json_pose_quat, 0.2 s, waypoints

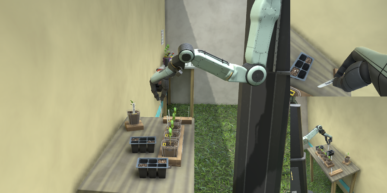R 302 -415 257, -22 -9 -97, 23 -97 4, 0, tips 19 49 149, 22 66 151, 8 53 86, -14 49 76. Base. Camera 1457 215 633, -82 -51 -27, -52 85 -3
{"arm": {"position": [0.302, -0.415, 0.257], "rotation": [0.032, 0.987, 0.112, -0.114], "gripper": 0.000, "thumb": [0.019, 0.049, 0.149], "index": [0.022, 0.066, 0.151], "middle": [0.008, 0.053, 0.086], "ring": [-0.014, 0.049, 0.076]}, "base": [0.000, 0.000, 0.000]}

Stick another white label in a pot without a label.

{"arm": {"position": [0.338, -0.382, 0.255], "rotation": [0.027, 0.987, 0.114, -0.112], "thumb": [0.020, 0.052, 0.148], "index": [0.023, 0.062, 0.150], "ring": [-0.014, 0.049, 0.077]}}
